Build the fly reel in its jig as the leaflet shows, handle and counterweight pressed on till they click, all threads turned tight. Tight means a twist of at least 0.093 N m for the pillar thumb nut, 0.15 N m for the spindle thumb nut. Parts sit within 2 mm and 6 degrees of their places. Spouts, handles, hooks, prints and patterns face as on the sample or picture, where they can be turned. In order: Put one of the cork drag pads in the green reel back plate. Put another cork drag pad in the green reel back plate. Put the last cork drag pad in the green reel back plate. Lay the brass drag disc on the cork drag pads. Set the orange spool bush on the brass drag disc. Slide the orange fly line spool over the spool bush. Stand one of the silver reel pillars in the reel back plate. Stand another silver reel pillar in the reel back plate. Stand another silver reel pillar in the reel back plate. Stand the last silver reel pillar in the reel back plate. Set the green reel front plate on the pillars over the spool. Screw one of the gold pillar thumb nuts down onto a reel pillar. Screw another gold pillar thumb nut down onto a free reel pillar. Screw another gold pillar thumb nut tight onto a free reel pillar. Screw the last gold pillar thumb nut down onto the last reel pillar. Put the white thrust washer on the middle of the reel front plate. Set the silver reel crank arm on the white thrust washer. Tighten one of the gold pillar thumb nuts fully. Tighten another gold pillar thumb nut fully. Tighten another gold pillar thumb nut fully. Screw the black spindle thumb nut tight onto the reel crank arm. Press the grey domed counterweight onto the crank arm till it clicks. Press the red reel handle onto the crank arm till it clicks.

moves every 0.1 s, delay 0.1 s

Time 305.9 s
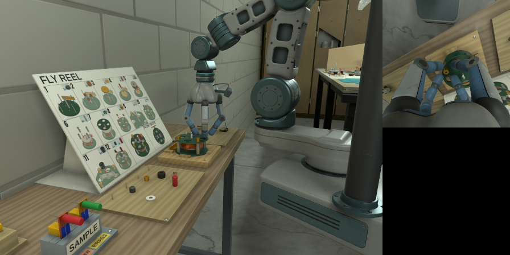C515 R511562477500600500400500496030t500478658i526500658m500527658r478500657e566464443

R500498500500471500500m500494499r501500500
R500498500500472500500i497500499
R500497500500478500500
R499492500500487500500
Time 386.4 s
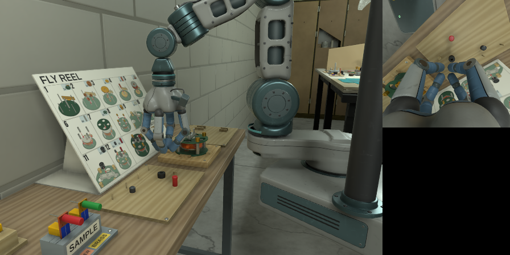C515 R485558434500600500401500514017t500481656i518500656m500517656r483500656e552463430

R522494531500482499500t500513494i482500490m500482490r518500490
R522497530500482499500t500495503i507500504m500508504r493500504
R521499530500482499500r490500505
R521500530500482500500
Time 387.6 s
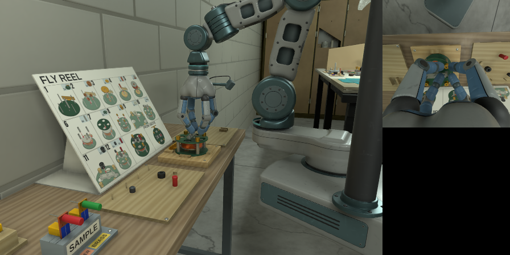C515 R505556462500600500409500459021t500480658i520500657m500520658r480500657e569465441

R499505500
R499510500
R500512499
R500510499500500500500
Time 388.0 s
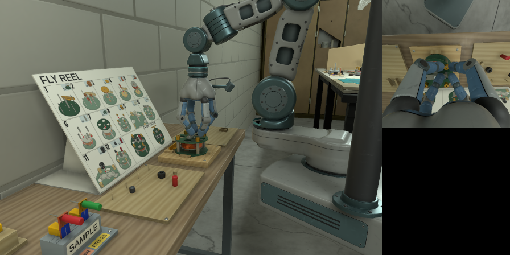C515 R505558462500600500409500459021t500480658i520500657m500520658r480500657e568464441

R500509500
R500508501
hold
hold
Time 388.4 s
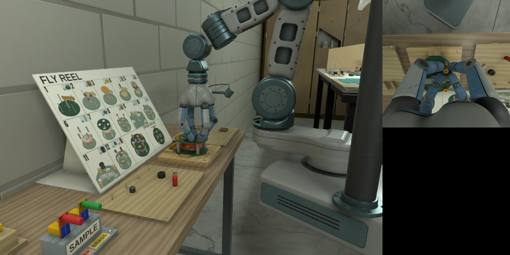C515 R505562462500600500409500459021t500480658i520500657m500520658r480500657e566464442

hold
Rt500505500i495500500m500495500r505500500
hold
Rt500506500i495500500m500495500r505500500
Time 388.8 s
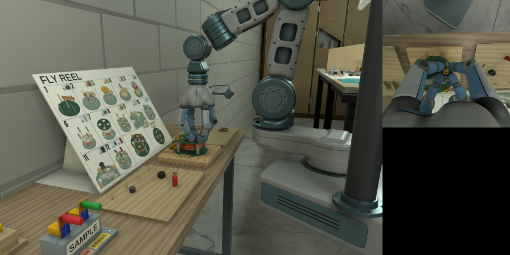C515 R505562462500600500409500459015t500483658i517500657m500517658r483500658e566464442

Rt500506500i495500500m500495500r505500500
Rt500501500i495500500m500495500r501500500
Rt500503498i497500498m500497498r504500498
Rt500507496i492500495m500491495r509500495
Rt500510494i487500492m500487492r514500492
R500500500500505500500
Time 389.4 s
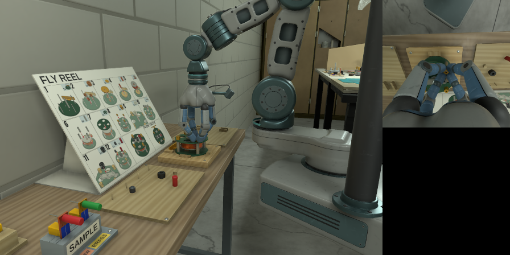C515 R505562462500600500409500459009t500486658i514500657m500514657r486500657e566464442

R500500499500514500500m500487493
R500500499500525500500r513500493
R500500500500535500500m500487493
R500500500500541500500t500510495i487500493m500486492r515500492
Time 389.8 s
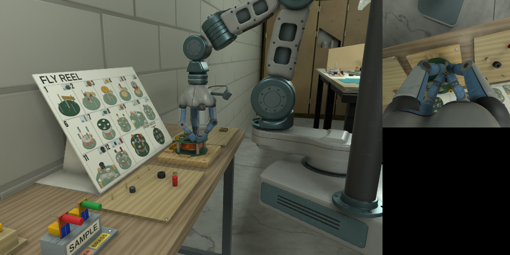C515 R505562462500600500400500492008t500487657i513500657m500514657r486500657e565464439

R500500500500543500500i486500493
R500500500500540500500i487500493
R500500500500534500500
R500501500500524500500
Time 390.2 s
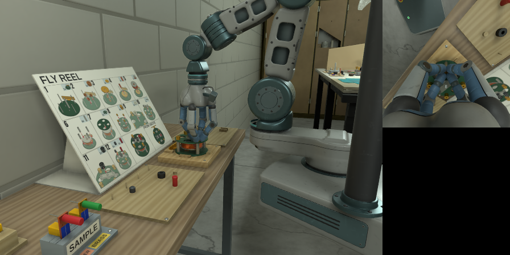C515 R505562462500600500411500546007t500487657i513500657m500513657r487500657e564464435

R500503500500512500500
hold
R500503500
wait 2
Rt500511494i483500490m500482490r518500490
Rt500519489i472500481m500471481r528500481
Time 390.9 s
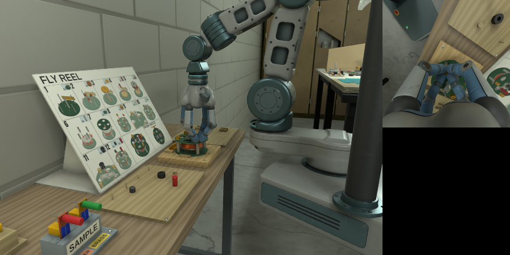C515 R505562462500600500417500555008t500487657i513500657m500514657r486500657e563464434

Rt500522486i467500476m500466476r533500476
R500503500500501500500t500522486m500466475
R500503500500508500500
R500502500500515500500r533500476
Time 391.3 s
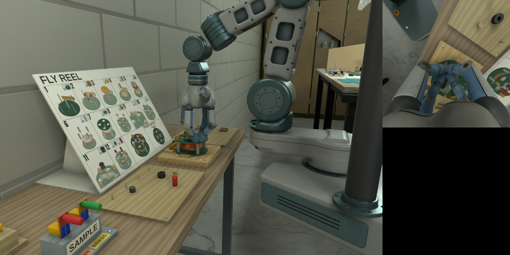C515 R505562462500600500419500559006t500488656i512500656m500513657r487500656e563464434

R500502500500524500500
R500503500500529500500
R500503500500528500500
R500502500499523500500
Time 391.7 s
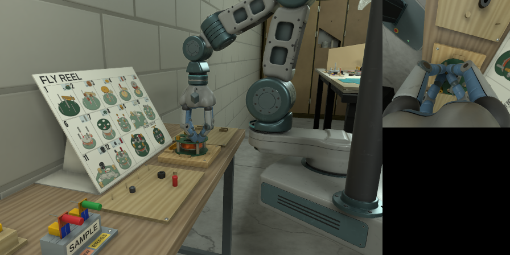C515 R505563461500600500445499583006t500488656i512500656m500513657r487500656e562464432

R500502500499514500500
hold
hold
R500502500500508499500
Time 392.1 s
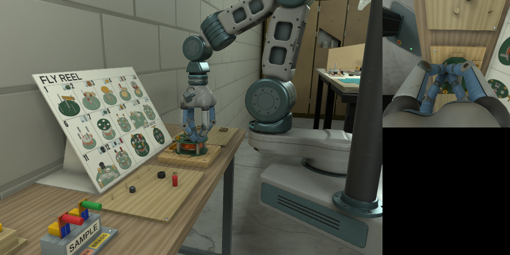C515 R505562461500600500455500589006t500488656i513500656m500513657r487500656e561464431

R500502500500516499500
R500503500500524500500
R500503500500529500500
R500502500500529500500
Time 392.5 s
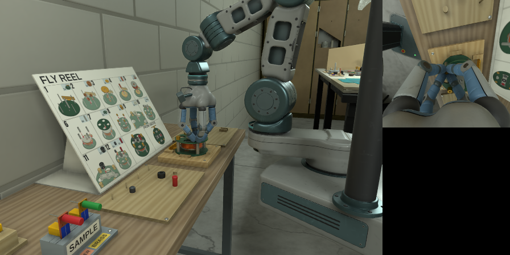C515 R505562461500600500484500599007t500488656i513500656m500513657r487500657e560464429

R500502500500524500500
R500502500500514500500
hold
R500502500
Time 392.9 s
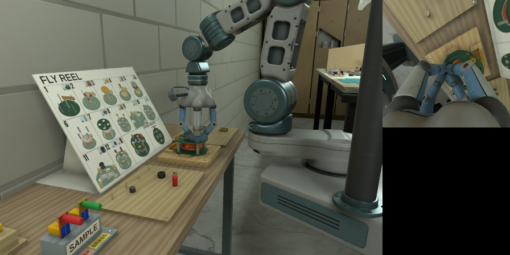C515 R505563462500600500507500600006t500488656i512500656m500513657r487500656e559464427

hold
Rt500519489i471500479m500469478r531500479
R500500500t500516492i475500484m500473482r526500483
R500499500500501500500t500513493i478500486m499476485r523500486
R500498500500507500500t500512494i481500488m499479487r521500488
R500499500500515500500t500511494i482500489m499481488r519500489
R500499500500523500500t500510495i484500491m499482489r518500490
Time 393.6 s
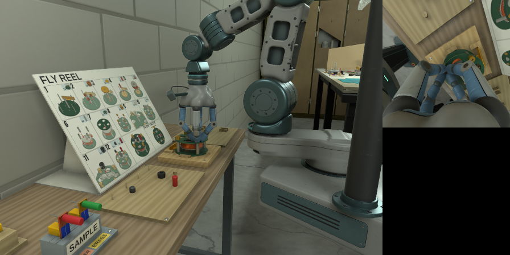C515 R505562462500600500517500599007t500487657i513500656m500513657r487500657e559464427

R500499500500529500500t500509495i485500491m499483490r517500490
R500500500500528500500t500509496i485500492r516500491
R500500500500523500500i486500492m499484491
R500502500500513500500t500509496m499484491r516500491
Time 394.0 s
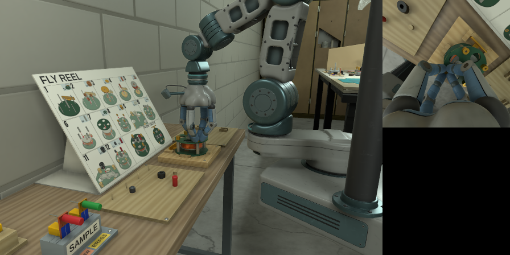C515 R505562462500600500552500586008t500486657i513500657m500513657r486500657e557464425

R500504499500505500500m499484491
Rm499485491
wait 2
Rt500515491i478500486m499476485r524500485
Rt500522486i468500477m499467476r534500475
Rm499466475
R501503500500501500500m499466475r535500474
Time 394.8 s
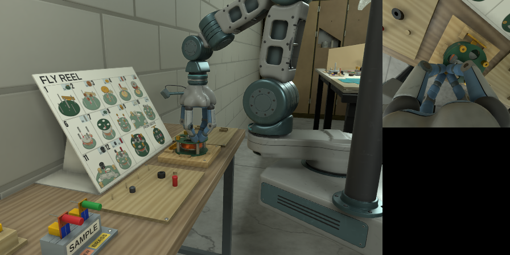C515 R505562462500600500556500583007t500487657i512500656m500513656r486500657e557464424

R501503500500507500500m499466475
R501503499500515499500m499466475
R500503499499523499500
R500503499499528500500
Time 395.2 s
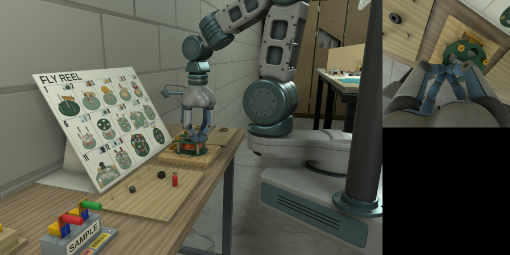C515 R505562462500600500567500574006t500488656i512500656m500513656r487500657e556464424

R501503499500527500500
R500503499500523500500
R500503500500514500500
hold
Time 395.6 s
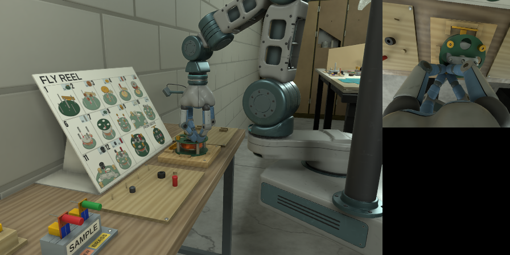C515 R505562462500600500589500546006t500488656i512500656m500513656r487500657e555464422

hold
Rt500516491i475500484m499474482r526500482
Rt500505497i491500495m500490495r510500495
Rt500499500i501500500m500501500r499500500
Rt500497500i503500500m500503500r497500500
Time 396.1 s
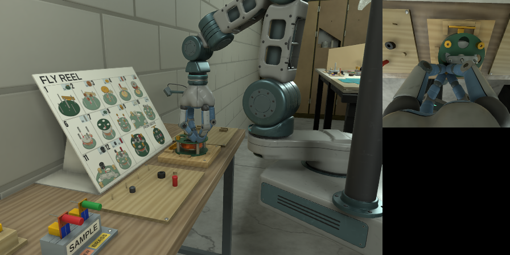C515 R505562462500600500589500545007t500487656i513500656m500514656r487500657e555464422

Rt500495500i505500500m500505500r495500500
Rt500493500i507500500m500507500r493500500
Rt500492501i508500501m500508501
Rt500492502i508500502m500509502
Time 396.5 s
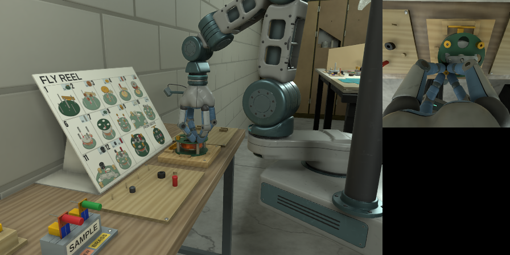C515 R505563462500600500590500544016t500482656i518500656m500518656r481500657e555464422

R500501500t500493502i507500502
R500498500
R500494500t500503499i495500498m500495498r507500497
R500490500t500511495i484500493m500483493r516500493
